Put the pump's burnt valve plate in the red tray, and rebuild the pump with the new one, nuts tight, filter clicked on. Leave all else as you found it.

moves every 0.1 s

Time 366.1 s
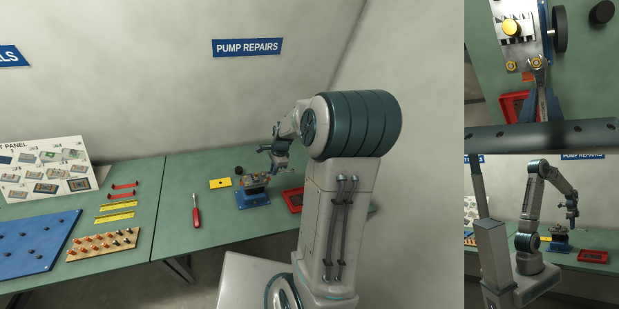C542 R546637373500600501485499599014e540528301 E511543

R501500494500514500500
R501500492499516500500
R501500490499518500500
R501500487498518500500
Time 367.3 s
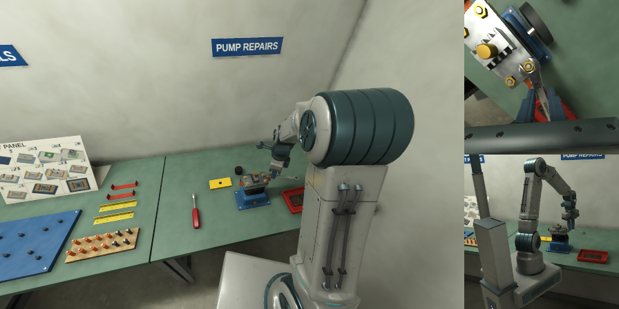C542 R546637368500600504540496592019e537525295 E511543

R496499481496519501500
R495499481496519501500
R494499480496519501500
R493499480496519501500
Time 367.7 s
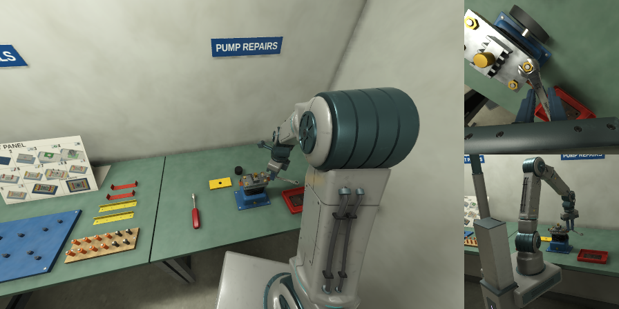C542 R545637366501600504557496582019e536525293 E511543

R492499481496519501500
R491499481496519502500
R490499481495519502500
R489499480495519502500
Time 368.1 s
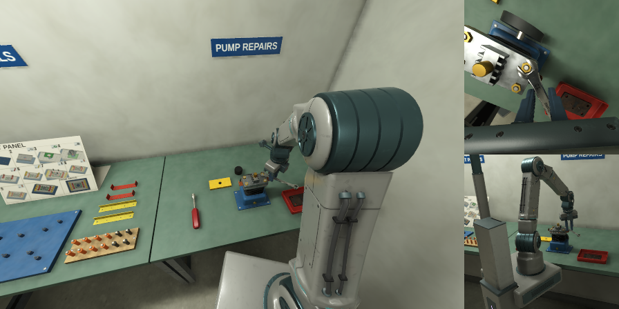C542 R544637364502600504572496569020e535524292 E511543

R488499481495519502500
R487499481496519502500
R486499482496519503500
R484499482496519503500
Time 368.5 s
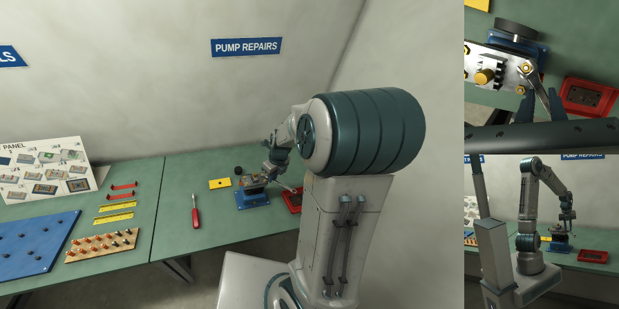C542 R543637362502600504584496554021e533524290 E511543

R498498497500499500500 B500500500
hold
hold
hold
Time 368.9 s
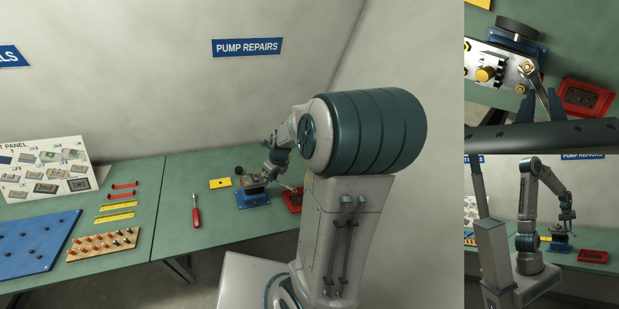C542 R543637363503600505581494559020e534524291 E511543

hold
R497499497
R498499497499503501500
R497499495497495502500
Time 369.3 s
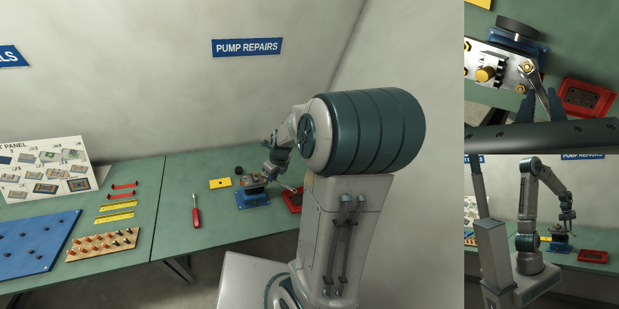C542 R544637363502600505580495559019e534524291 E511543

R496499494494485503500
R498499496494478503500
R501500500496477502500
R503500501498484501500
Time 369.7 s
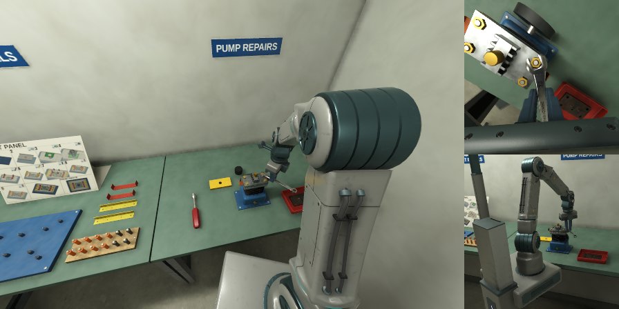C542 R544636363500600500558500581014e536524294 E511543

R505499500
R507498497
R509497496500500500500
R507490497500496500500
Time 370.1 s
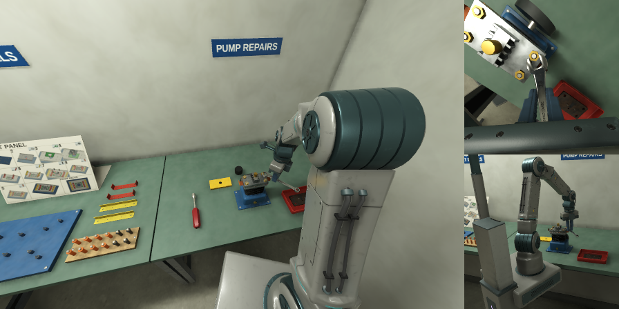C542 R547636363499600499556501583014e537524294 E511543

R504482499500491500500
R505478502500482500500
R508480503500473500500
R510493504499468501500
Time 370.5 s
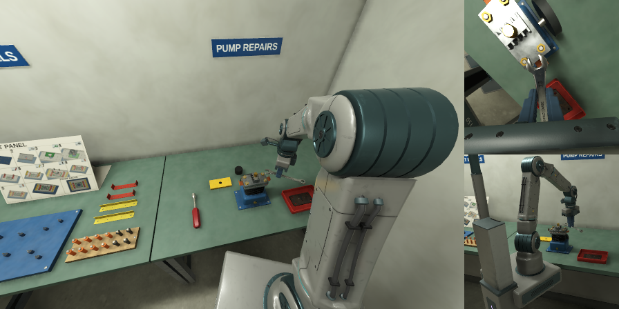C542 R550628363500600499530501595013e539523290 E511543

R510507504500467501500
R507518503500472501500
R503519502500480500500
R501513500500489500500
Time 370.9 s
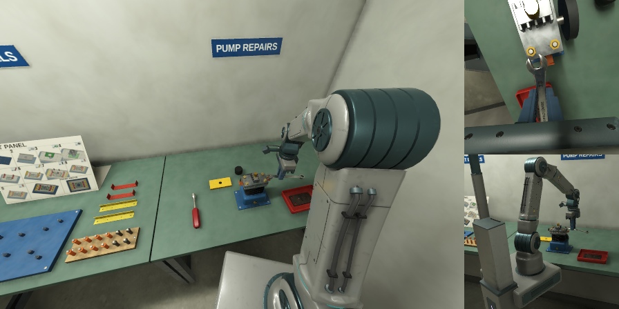C542 R552634364499600499496501600013e541524294 E511543

hold
hold
hold
hold
R500501500
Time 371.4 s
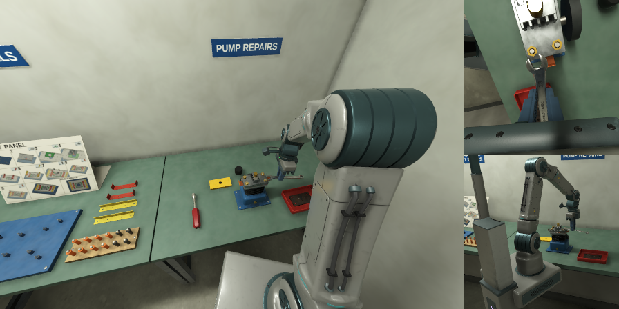C542 R552635364499600499494501600013e541525295 E511543

R500503499500501499500
R499505498501502499500
R499505498501503499500
R497502498
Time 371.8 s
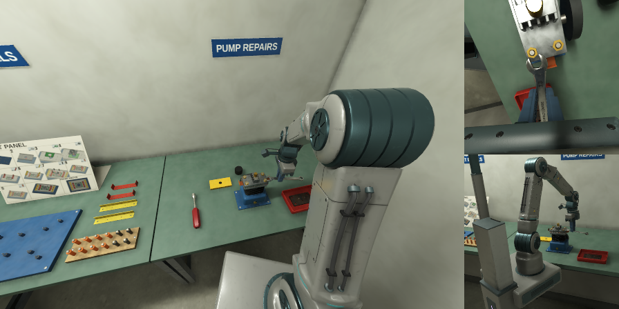C542 R552637364500600500497500600013e540525295 E511543

R496500499
R496500499
R497500498
R497500497500501501500
